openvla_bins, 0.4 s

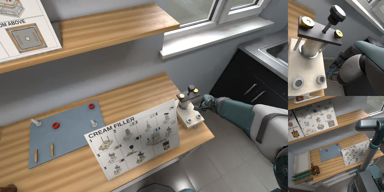R 319 71 741, 0 59 81, 28 -78 56, 4, tips 16 35 125, 21 57 126, 4 50 125. Base. Head 72 54. Camera 787, 0 -58 -81

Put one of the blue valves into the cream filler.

135 138 142 128 129 132 1 128 128 128 128 128 128 128 128 128 128 128 128 128 128
